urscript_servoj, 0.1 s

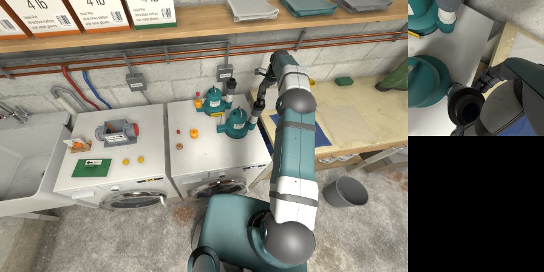R joints -3 65 43 73 0, 697 53 229, -60 -4 -80, 80 5 -60, 77, tips 15 1 124, 21 92 125, 4 93 125. Torso joints 792. Base. Head 15 58. Camera 7 191 879, 51 14 -85, 26 -97 0
servoj([-0.0599, 1.1331, 0.7439, 1.2655, -0.0042])
rq_move(50)
set_thumb([0.015, 0.001, 0.124])
set_index([0.021, 0.092, 0.125])
set_middle([0.004, 0.093, 0.125])
set_torso([0.792])
set_base([0.000, 0.000, 0.0000])
set_head([0.2624, 1.0117])

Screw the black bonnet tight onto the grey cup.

servoj([-0.0924, 1.1398, 0.7317, 1.2710, -0.4691])
set_middle([0.004, 0.094, 0.125])
set_base([0.000, 0.000, 0.0001])
set_head([0.2601, 1.0105])
